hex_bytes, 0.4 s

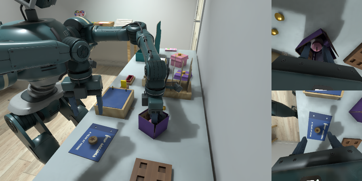R -163 342 449, 1 100 0, 100 -1 6, 70. L 61 428 497, 0 100 0, -1 0 -100, 38. Base. Camera 470, -1 51 86, 100 2 0

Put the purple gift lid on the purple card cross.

8008008008008008005CE8008025B3800800800A69800800800
